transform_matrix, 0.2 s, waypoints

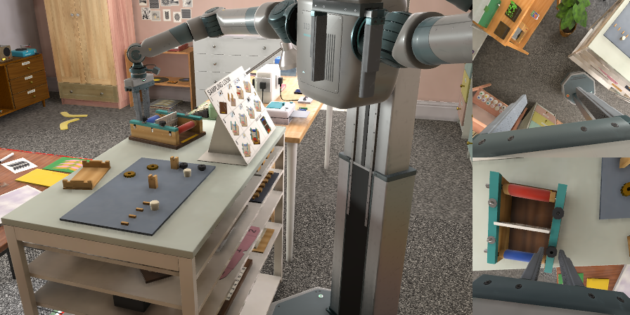R 431 -785 114, -1 0 -100, 84 55 -1, 38. L 384 418 496, 0 0 -100, 0 -100 0, 128. Base. Camera 923 1087 698, -41 -83 -38, -89 45 -2
right matrix: -0.549 0.836 -0.012 0.431 0.836 0.549 -0.001 -0.785 0.005 -0.010 -1.000 0.114; gripper: 0.038
left matrix: 1.000 0.000 0.004 0.384 0.000 -1.000 -0.003 0.418 0.004 0.003 -1.000 0.496; gripper: 0.128
base: 0.000 0.000 0.000

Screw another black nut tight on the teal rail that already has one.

right matrix: -0.549 0.836 -0.006 0.429 0.836 0.549 -0.001 -0.783 0.003 -0.005 -1.000 0.112
left matrix: 1.000 0.000 0.004 0.384 0.000 -1.000 -0.005 0.418 0.004 0.005 -1.000 0.496
